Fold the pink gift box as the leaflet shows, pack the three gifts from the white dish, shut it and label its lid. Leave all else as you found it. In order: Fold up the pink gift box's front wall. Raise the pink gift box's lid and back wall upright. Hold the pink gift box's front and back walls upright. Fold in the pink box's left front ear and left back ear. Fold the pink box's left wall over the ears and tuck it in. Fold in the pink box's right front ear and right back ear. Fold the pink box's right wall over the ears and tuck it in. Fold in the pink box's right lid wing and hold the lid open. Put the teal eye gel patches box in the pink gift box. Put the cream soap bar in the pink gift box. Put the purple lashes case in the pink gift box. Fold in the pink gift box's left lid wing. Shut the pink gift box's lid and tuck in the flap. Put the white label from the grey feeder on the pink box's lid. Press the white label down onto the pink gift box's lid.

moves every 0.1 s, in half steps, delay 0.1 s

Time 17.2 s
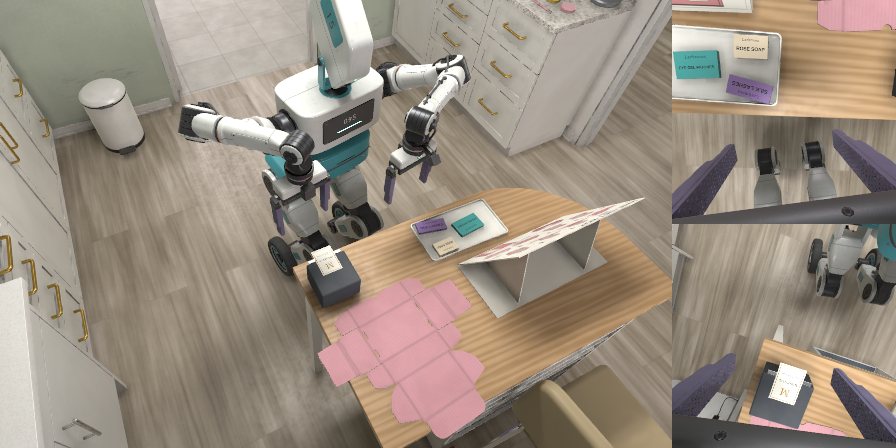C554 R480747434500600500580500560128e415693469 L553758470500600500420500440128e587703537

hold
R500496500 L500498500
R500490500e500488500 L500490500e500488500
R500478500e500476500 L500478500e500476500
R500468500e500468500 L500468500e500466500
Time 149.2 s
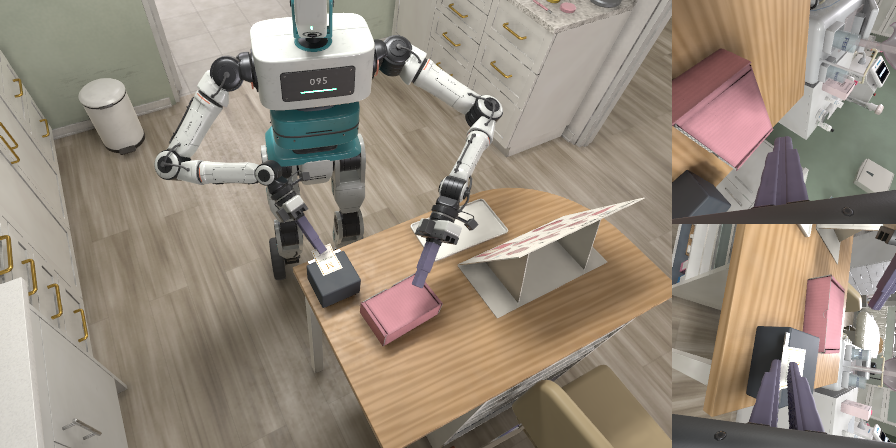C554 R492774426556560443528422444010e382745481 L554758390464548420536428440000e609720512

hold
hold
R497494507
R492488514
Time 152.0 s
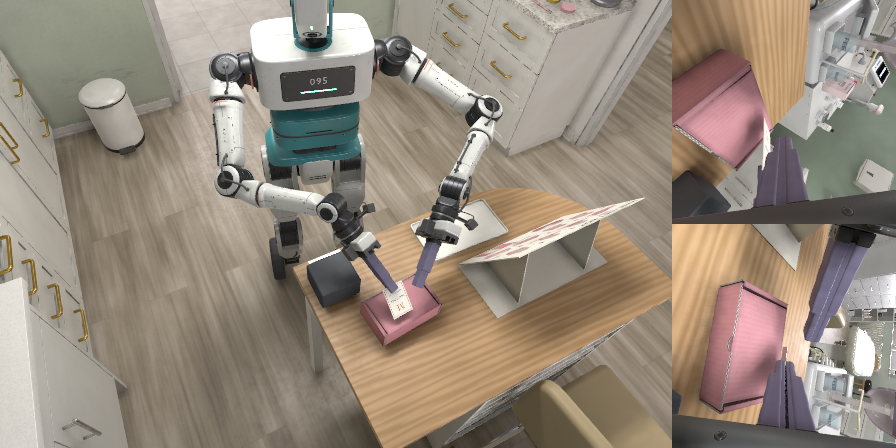C554 R540763389560561448532422446000e433735457 L554758390464548420536428440000e609720512

R495530505 L476534466
R491532510 L475540460
R492528512 L478544467
R494526511 L486544478
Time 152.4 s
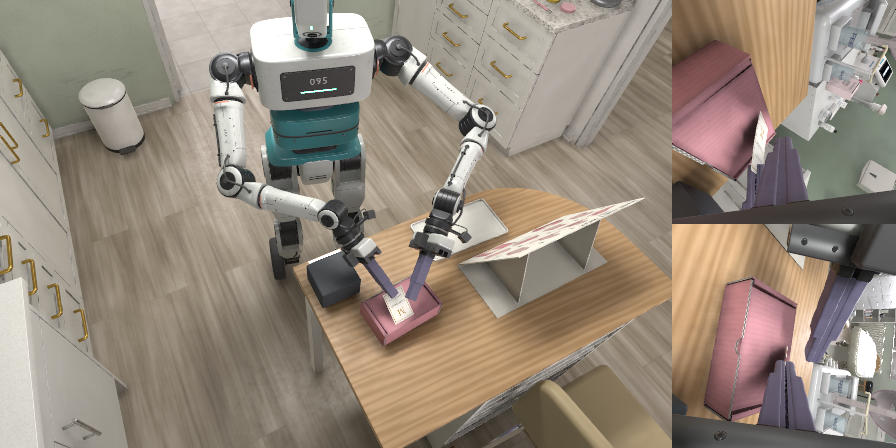C554 R540769390560560448532422446000e433737458 L549765383464548420536428440000e603724505

R495526509 L494538489
R497524507 L497532496
R497516505 L500528500
R498504502500500500512 L500524502
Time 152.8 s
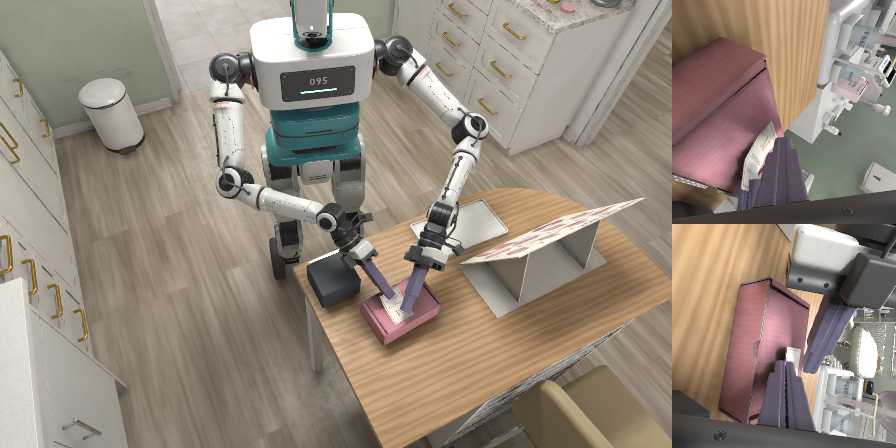C554 R539775392560560448532422447000e431740460 L547774380464548420536428440000e599728502

L500514500
L500512500
R500496502 L500514500
R498494502
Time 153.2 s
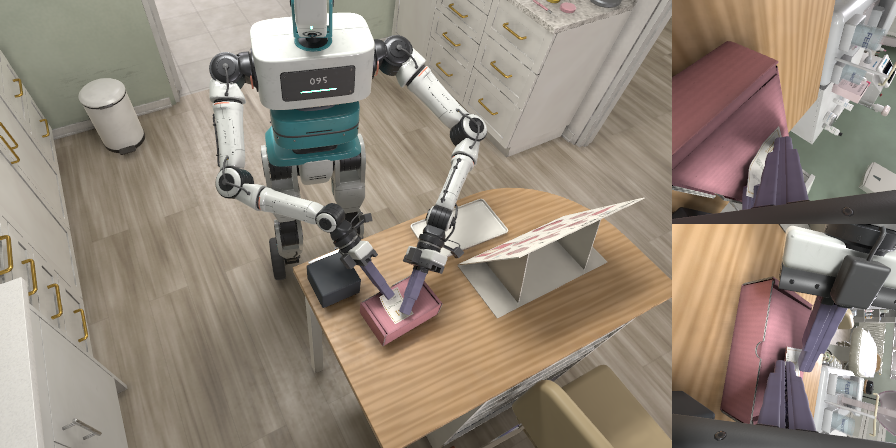C554 R539776392560560447532422447003e431740460 L547776380464548420536428441000e598729502

R495494505
R490496514
R484498525
R479496534500500500505 L500510500
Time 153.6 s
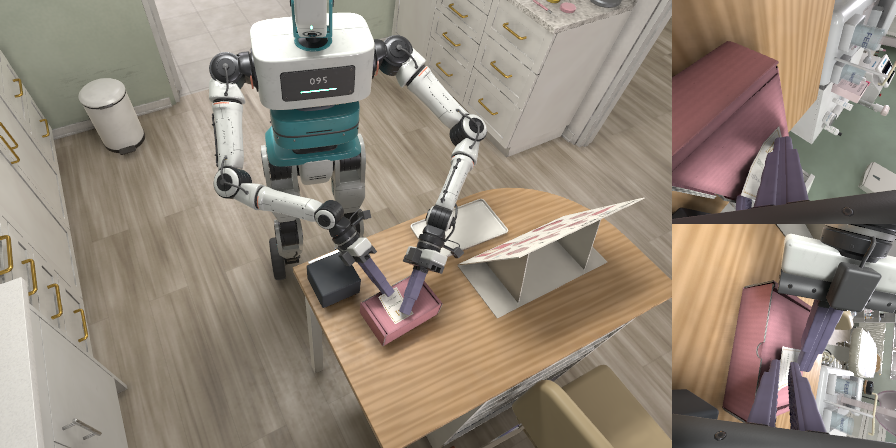C554 R538774394560560448532422447012e429741460 L547776380464547420536428441000e598729502

R479484534 L500496502e506488497
R480470528500500500514 L497484507
R471456523 L486484523
R462444517500500500508 L476496539
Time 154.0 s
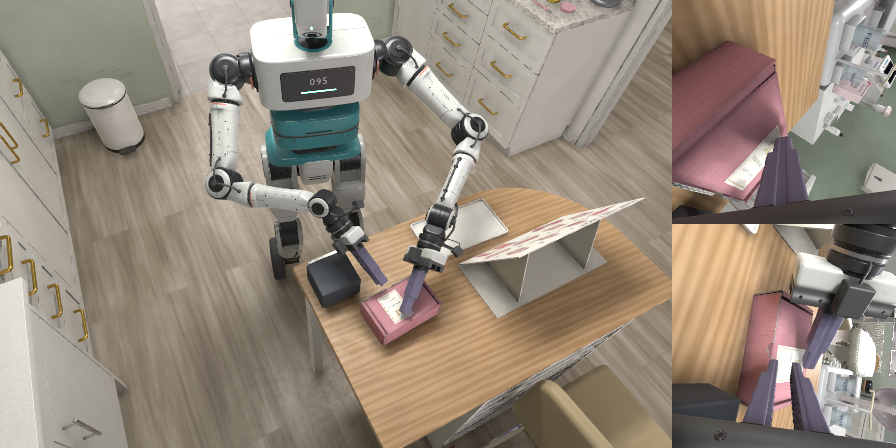C554 R533770401560560447532421447027e423743462 L547775380464548420536428440000e599728502

R459442507 L483514531
R460446501500498500505 L492524514
R467456497 L498520502
R475468496 L498510500
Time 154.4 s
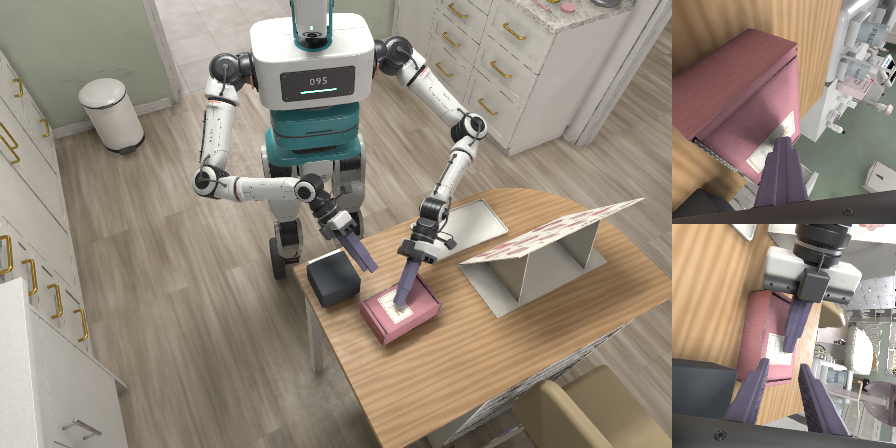C554 R524758403561560447532421447040e414739460 L543776386464548420536428441000e600732507

R485484496 L498496502
L497482505
L486482523
L476496539
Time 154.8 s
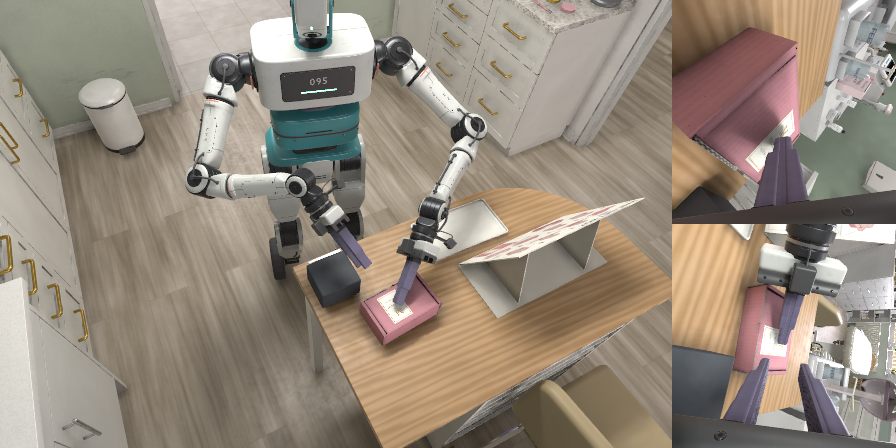C554 R520754403561560448532421447040e411737459 L543775387464548420536428440000e600732507

L483518531e503514518
L492528512e497510507
L496522503
L498510502
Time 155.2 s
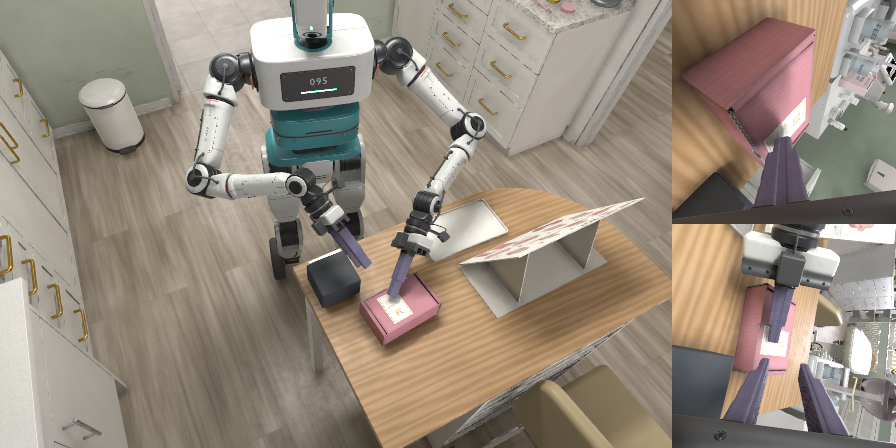C554 R521754403561560448532421447040e411737459 L539777393464548420536428441000e601735511

L500488502
L503462508504500499519
L517436519
L532430535500502500539
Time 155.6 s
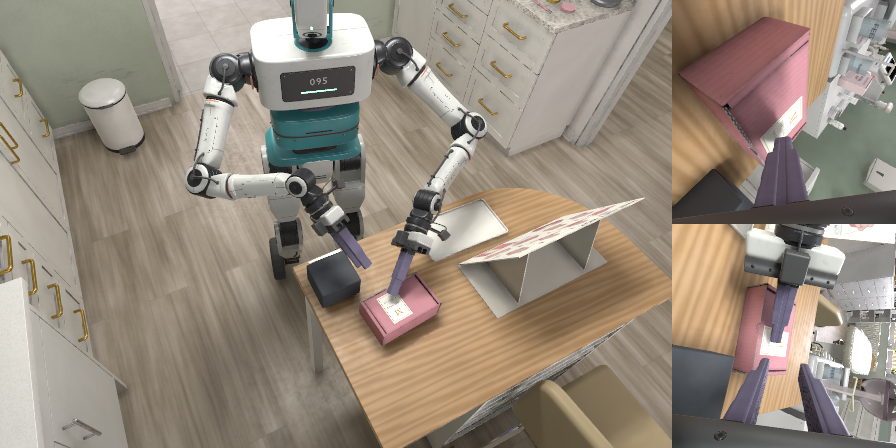C554 R521754403561560448532421447040e411737459 L540773393464549420536428440000e602733512

L542434544
L542444546500500500540
L535456539500500500532e533456539
L527468528
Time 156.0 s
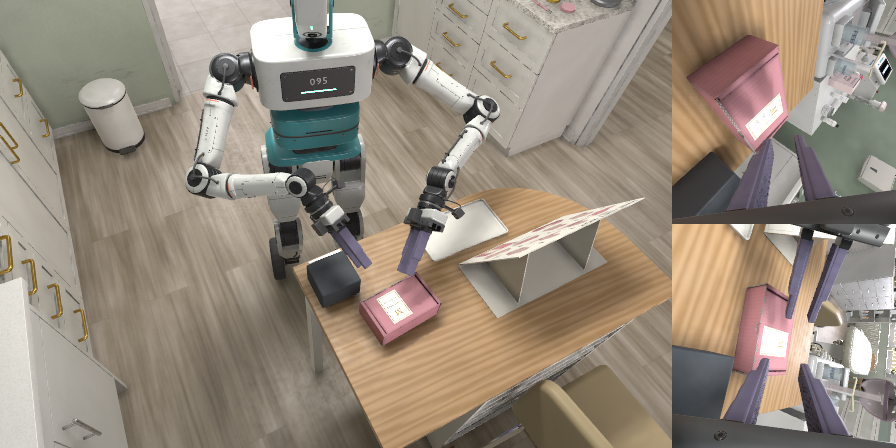C554 R521754403561560448532421447040e411737459 L548759402464549420536428440039e611724520

L515484514
L503496504
hold
hold
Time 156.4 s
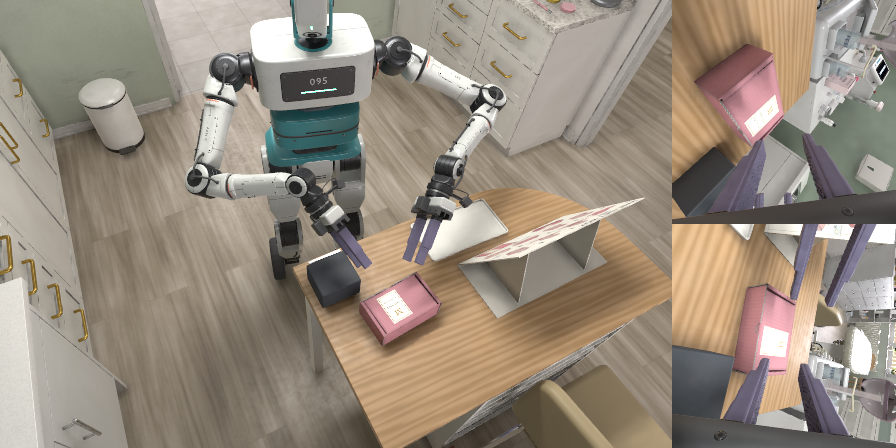C554 R521754403561560448532421447040e411737459 L552754406464549420536428440050e614719525

hold
hold
hold
hold
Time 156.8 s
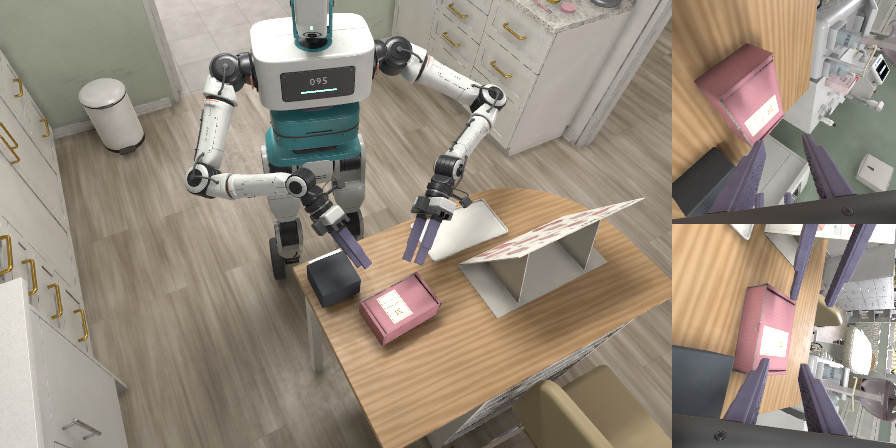C554 R521754403561560448532421447040e411737459 L552754406464549420536428440050e614719524

hold
hold
hold
hold
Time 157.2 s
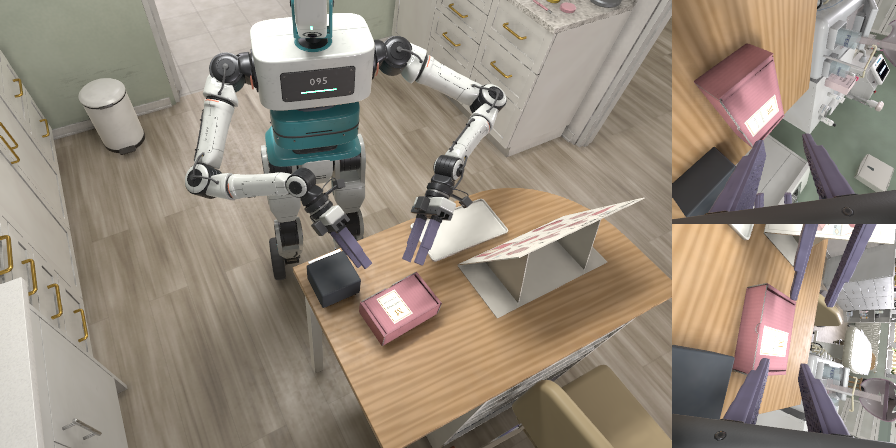C554 R521754403561560448532421447040e411737459 L552754406464549420536428440050e614719524

done
